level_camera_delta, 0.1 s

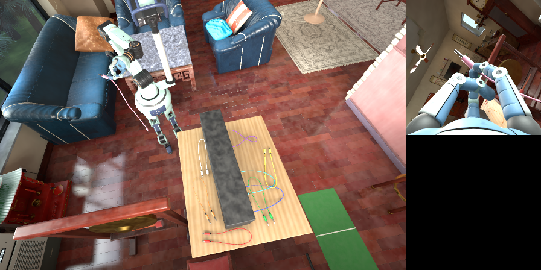R -557 617 759, -39 -6 -92, -3 100 -5, 13, tips 0 28 99, 6 4 146, -7 4 146. Base. Camera 1254, -8 86 51, 100 9 0

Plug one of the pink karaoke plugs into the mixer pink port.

R501500500500500500505t500500501i483498490m517498490 B500504498
